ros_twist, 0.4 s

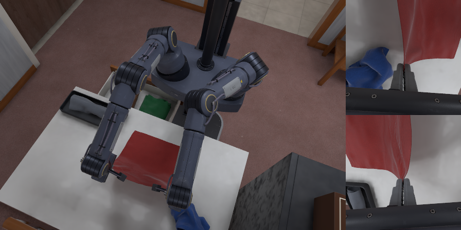R 611 -208 922, -24 -7 -97, 97 -1 -24, 2. L 600 101 914, -24 0 -97, -97 1 24, 2. Base. Camera 804 98 1940, -45 -13 -88, -36 93 5

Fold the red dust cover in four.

right_twist: {linear: {x: -0.016, y: 0.008, z: 0.007}, angular: {x: 0.00, y: -0.11, z: 0.00}}
right_gripper: {position: 0.000}
left_twist: {linear: {x: -0.014, y: 0.007, z: 0.003}, angular: {x: 0.00, y: -0.08, z: 0.00}}
left_gripper: {position: 0.000}
cmd_vel: {linear: {x: 0.000, y: 0.000}, angular: {z: 0.000}}
